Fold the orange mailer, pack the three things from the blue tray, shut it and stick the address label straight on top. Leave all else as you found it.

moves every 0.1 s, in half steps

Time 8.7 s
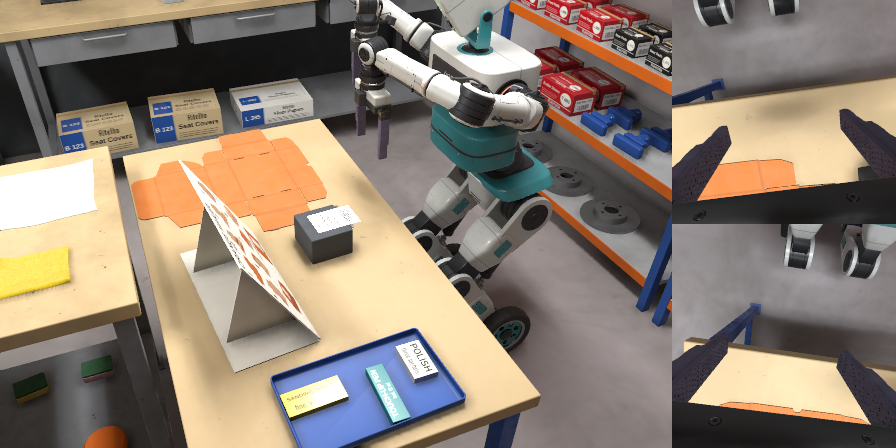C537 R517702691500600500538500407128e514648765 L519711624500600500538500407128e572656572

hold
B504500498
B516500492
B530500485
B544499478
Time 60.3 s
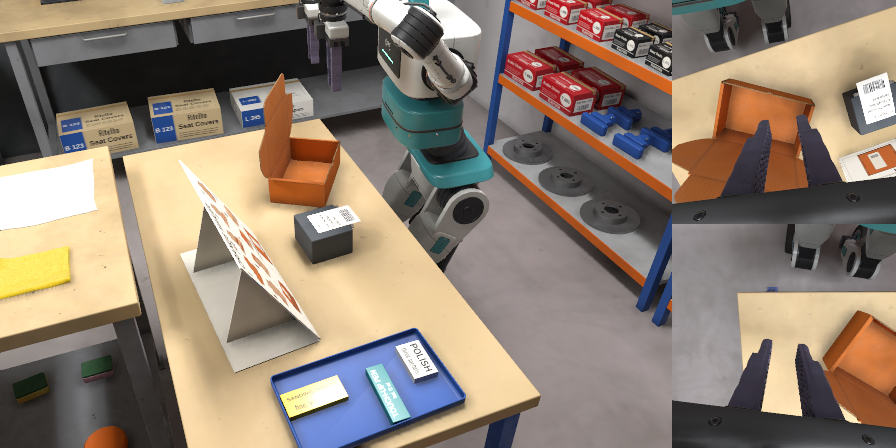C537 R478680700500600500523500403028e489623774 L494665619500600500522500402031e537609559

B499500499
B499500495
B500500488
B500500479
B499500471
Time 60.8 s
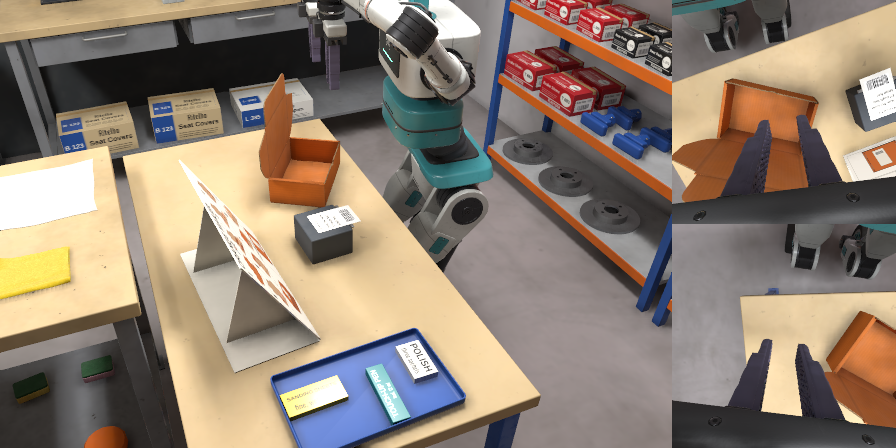C537 R479680703500600500519500402028e493623777 L492665622500600500518500402031e533609560

R501500502 B499500463
L501498502 B499500456
R501500502 B499500450
B498500444
B498500438
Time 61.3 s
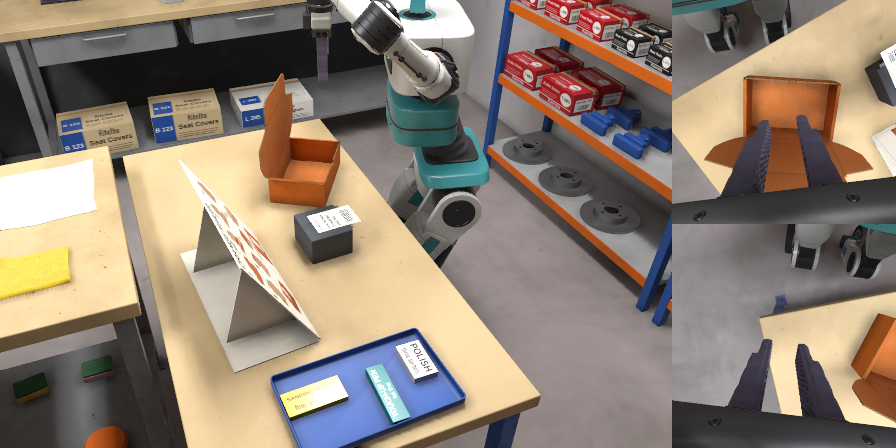C537 R487680719500600500502500400028e514623788 L486665636500600500501500400031e515609568

L501500502 B498500433
B498500429
B498500425
L500500500 B498500422
B498500420
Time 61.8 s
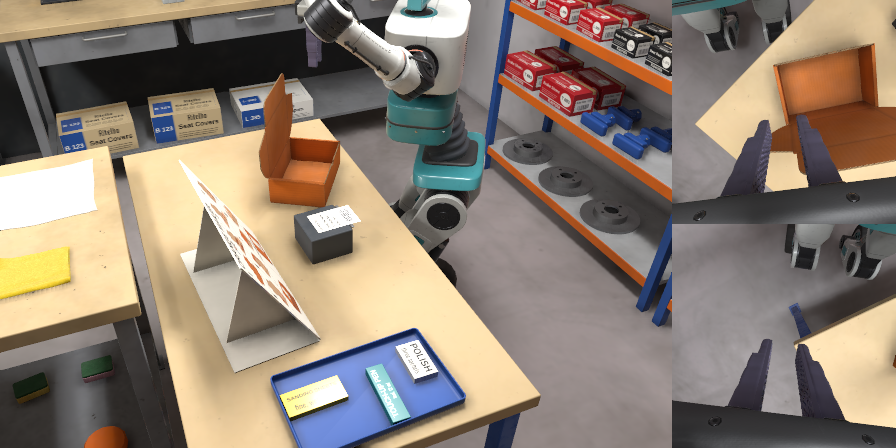C537 R502680737500600500477500403028e549623798 L480665657500600500476500403031e489609587

B498501419
B498501418
B498500419
B498500420
B498500422
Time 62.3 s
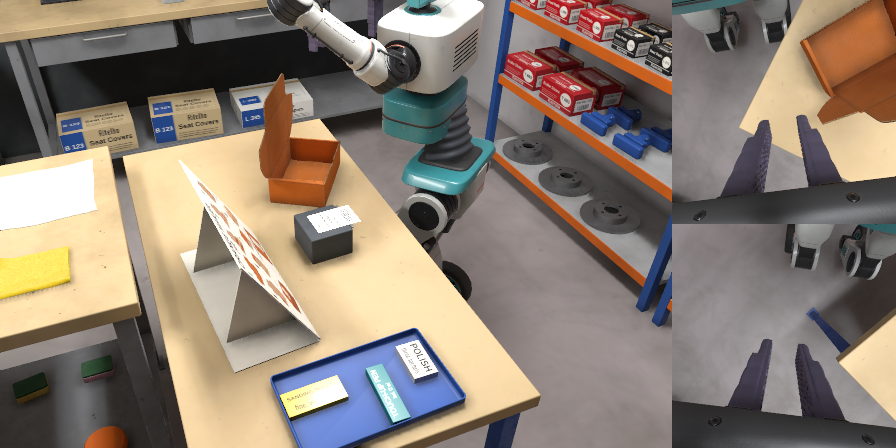C537 R529680755500600500446500416028e590623798 L482665688500600500445500416031e468609615

B498500424
B498500428
B498500433
B498500437
B499500442
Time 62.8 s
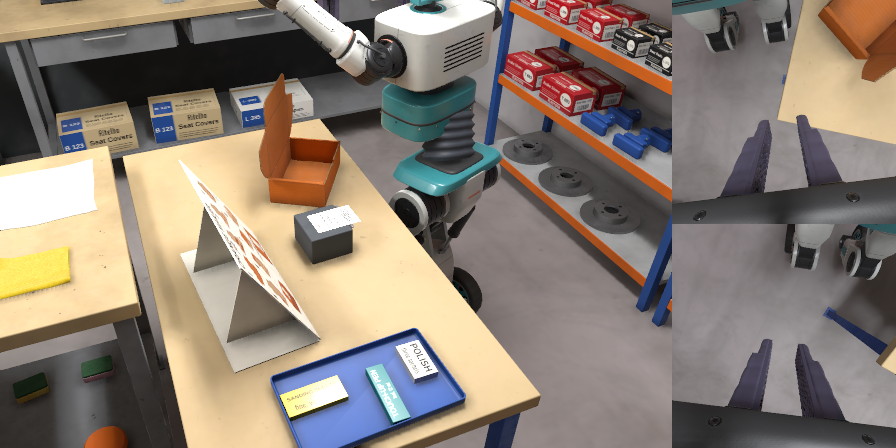C537 R554680762500600500425500434028e624623787 L490665710500600500425500434031e457609643

B499500449
B499500456
L499500498 B499500463
B499500470
B499500477
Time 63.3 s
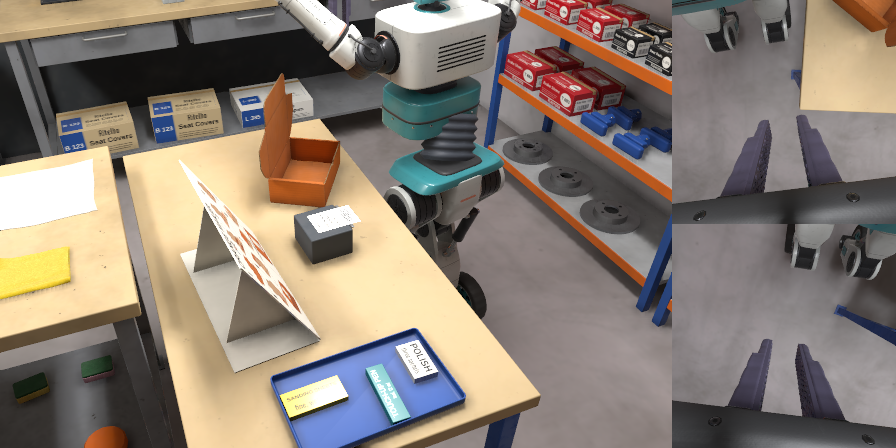C537 R569680763500600500415500447028e642623776 L498665722500600500415500447031e455609661

B500500485
R498500501 L497500499 B500500493
B496500499
B488500501
B477500500
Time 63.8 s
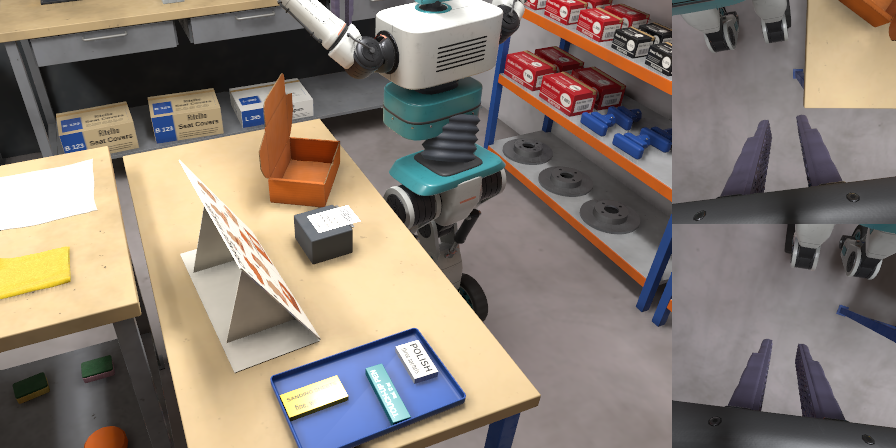C537 R572680763500600500414500449028e646623773 L499665723500600499414500450031e455609662

L503498497 B467500500
B458500500
B451500500
B444500500
B439500500
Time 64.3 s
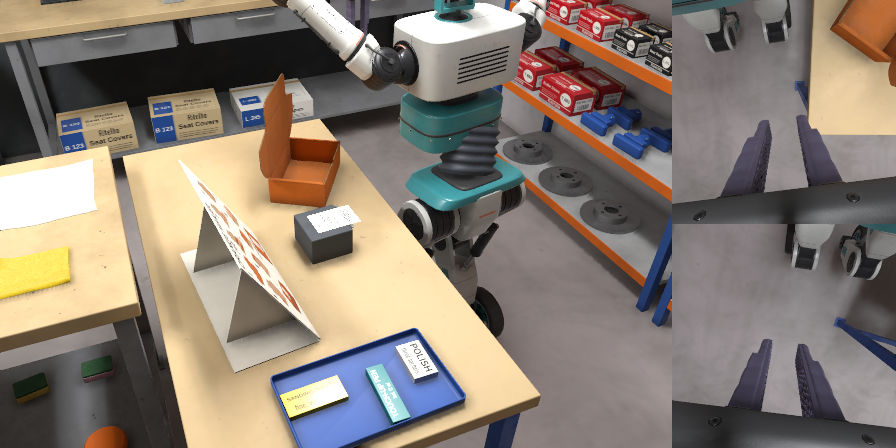C537 R585680741500600500414500449028e658623752 L512665701500600500414500450031e468609642

B436500500
B434500500
B433500500
B434500500
B437500500
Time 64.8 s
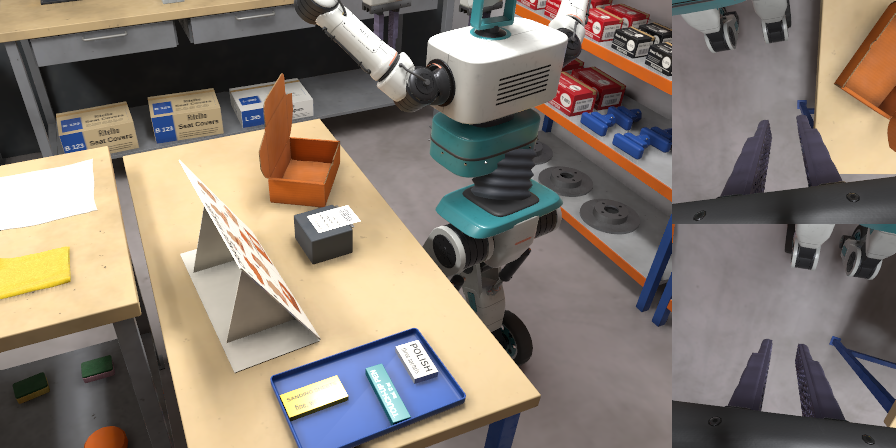C537 R603680710500600500414500449028e677623721 L531665669500600500414500450031e486609610

B441500500
R498500501 B447500500
B454500500
B462500500
B471500500
